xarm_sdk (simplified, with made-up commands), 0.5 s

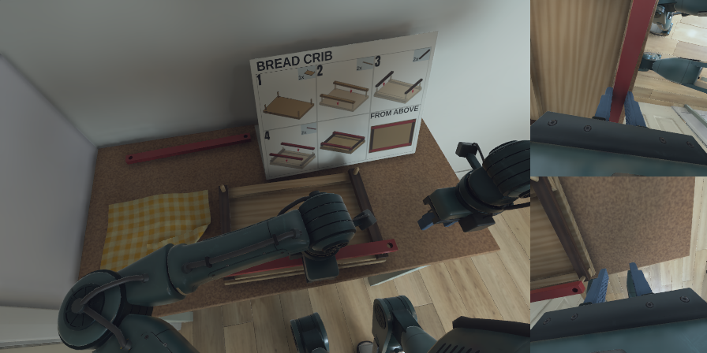R 321 -110 114, 0 0 -100, -6 -100 0, 38. L 308 154 94, -1 0 -100, -100 6 1, 22. Base. Camera 208 243 639, 48 -7 -88, -19 -98 -3
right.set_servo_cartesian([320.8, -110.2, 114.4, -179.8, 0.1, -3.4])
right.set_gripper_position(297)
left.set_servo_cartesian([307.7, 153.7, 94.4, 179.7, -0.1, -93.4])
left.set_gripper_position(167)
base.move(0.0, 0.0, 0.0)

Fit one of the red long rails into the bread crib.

right.set_servo_cartesian([320.8, -110.3, 114.4, -179.8, 0.2, -3.4])
left.set_servo_cartesian([307.7, 153.7, 79.6, 179.7, -0.1, -93.5])
left.set_gripper_position(0)
